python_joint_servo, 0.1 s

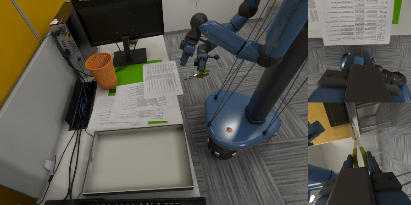R joints -12 -6 58 100 -76 -38, 324 52 743, 10 100 -3, -2 -2 -100, 44. L joints -27 -5 116 -8 -96 25, 429 72 843, 30 0 -96, 0 -100 0, 30. Torso joints 673. Base. Camera 425 849 1436, 16 -62 -76, -99 -12 -11
right.servo_j([-0.202, -0.105, 1.015, 1.737, -1.320, -0.662])
right.gripper.move(0.044)
left.servo_j([-0.469, -0.079, 2.030, -0.134, -1.681, 0.432])
left.gripper.move(0.030)
torso.move(0.673)
base.move(0.000, 0.000, 0.000)

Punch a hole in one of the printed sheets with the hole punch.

right.servo_j([-0.202, -0.104, 1.014, 1.737, -1.321, -0.663])
right.gripper.move(0.059)
